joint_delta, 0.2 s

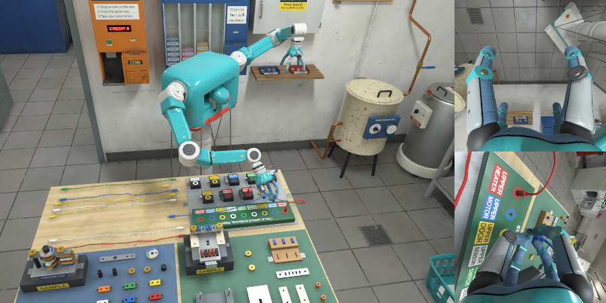R joints 50 40 -51 84 21 -69 113, 645 -282 114, 69 -18 -70, 29 -82 50, 2, tips 0 -3 120, 13 0 121, 0 12 121, -5 0 123. L joints 66 96 -29 111 -64 115 -49, 328 426 424, 0 0 -100, 0 -100 0, 126, tips 0 73 123, 73 0 123, 0 -73 123, -73 0 123. Torso joints 551. Base. Camera 1131 -1393 1267, -45 66 -60, 81 59 4

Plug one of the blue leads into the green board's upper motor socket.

R488461491424468561499498t500527474i462500462m500462462r540500452 L500500500500501500500500 B500500500
